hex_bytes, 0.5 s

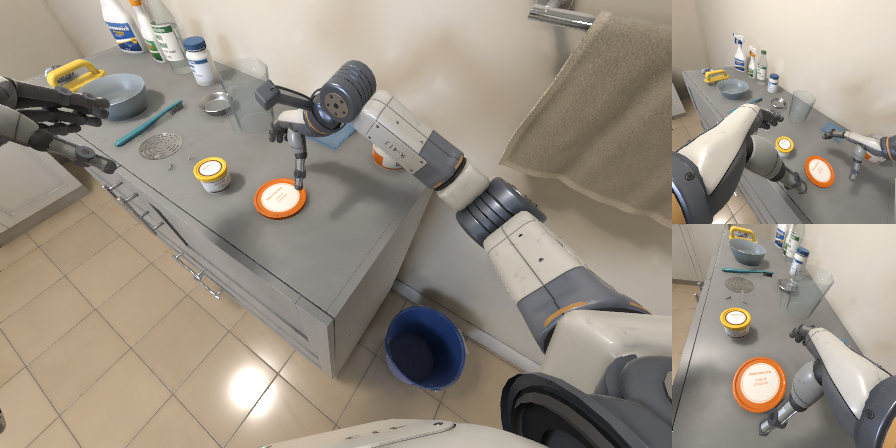R -101 373 414, -32 94 -15, -41 0 91, 96, tips 15 -28 114, 21 121 114, 4 122 116, -13 122 111, -29 118 92. L -294 212 290, 65 65 39, 45 9 -89, 96, tips 15 12 123, 21 -106 124, 4 -106 125, -13 -107 122, -28 -104 102. Camera 466, 0 82 58, 100 0 0

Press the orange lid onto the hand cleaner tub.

8387E3B8F7C053F8160007FF7F67EF800800800800800800800800800800800800801800801800800800000800800800800800800800800800800800800800800800
